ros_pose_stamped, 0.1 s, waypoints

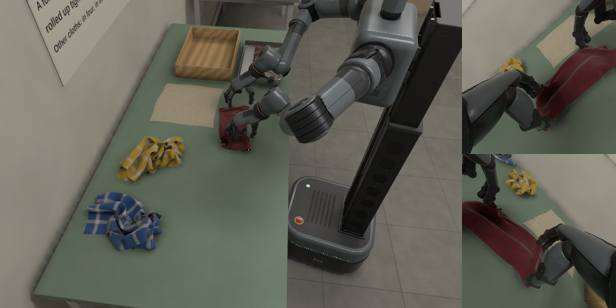R 505 44 61, 1 1 -100, 89 46 1, 72, tips 17 2 124, 28 91 125, 6 91 125, -13 40 66. L 434 222 60, 1 -1 -100, -98 -20 -1, 55, tips 17 -11 123, 27 -82 125, 6 -83 125, -13 -40 67. Base. Camera 164 1127 963, 23 -64 -73, -94 -34 1
right_pose: {position: {x: 0.5047, y: 0.0445, z: 0.0606}, orientation: {x: 0.519, y: 0.855, z: 0.004, w: 0.000}}
right_gripper: {position: 0.0722}
right_thumb: {thumb_x: 0.0166, thumb_y: 0.0023, thumb_z: 0.1239}
right_index: {index_x: 0.0276, index_y: 0.0908, index_z: 0.1252}
right_middle: {middle_x: 0.0056, middle_y: 0.0911, middle_z: 0.1250}
right_ring: {ring_x: -0.0131, ring_y: 0.0404, ring_z: 0.0664}
left_pose: {position: {x: 0.4341, y: 0.2219, z: 0.0597}, orientation: {x: -0.774, y: 0.633, z: -0.006, w: 0.001}}
left_gripper: {position: 0.0547}
left_thumb: {thumb_x: 0.0168, thumb_y: -0.0113, thumb_z: 0.1233}
left_index: {index_x: 0.0268, index_y: -0.0824, index_z: 0.1247}
left_middle: {middle_x: 0.0056, middle_y: -0.0825, middle_z: 0.1246}
left_ring: {ring_x: -0.0131, ring_y: -0.0402, ring_z: 0.0665}
base: {forward: 0.0000, left: 0.0000, turn_left: 0.000}

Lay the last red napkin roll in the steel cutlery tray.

right_pose: {position: {x: 0.5024, y: 0.0485, z: 0.0467}, orientation: {x: 0.505, y: 0.863, z: 0.005, w: 0.001}}
right_gripper: {position: 0.0718}
right_thumb: {thumb_x: 0.0168, thumb_y: 0.0024, thumb_z: 0.1239}
right_index: {index_x: 0.0273, index_y: 0.0910, index_z: 0.1252}
right_middle: {middle_x: 0.0056, middle_y: 0.0913, middle_z: 0.1250}
right_ring: {ring_x: -0.0133, ring_y: 0.0410, ring_z: 0.0668}
left_pose: {position: {x: 0.4331, y: 0.2172, z: 0.0447}, orientation: {x: -0.813, y: 0.583, z: -0.003, w: 0.002}}
left_gripper: {position: 0.0549}
left_thumb: {thumb_x: 0.0169, thumb_y: -0.0114, thumb_z: 0.1233}
left_index: {index_x: 0.0265, index_y: -0.0821, index_z: 0.1247}
left_middle: {middle_x: 0.0056, middle_y: -0.0824, middle_z: 0.1246}
left_ring: {ring_x: -0.0133, ring_y: -0.0405, ring_z: 0.0664}
